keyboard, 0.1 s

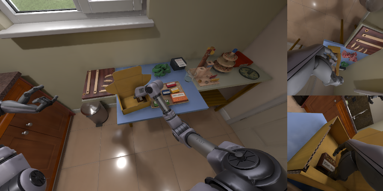R -39 672 444, -15 91 38, -97 -6 -25, 34, tips 14 12 124, 23 80 126, 5 43 73, -11 40 65, -27 38 59. L -465 381 271, 49 0 87, -40 -89 22, 37, tips 15 -11 125, 24 -82 126, 5 -44 74, -11 -40 66, -27 -38 60. Base. Head -36 56. Camera 715, 0 83 56, 100 0 0

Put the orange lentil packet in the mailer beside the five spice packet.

R> d2 r21
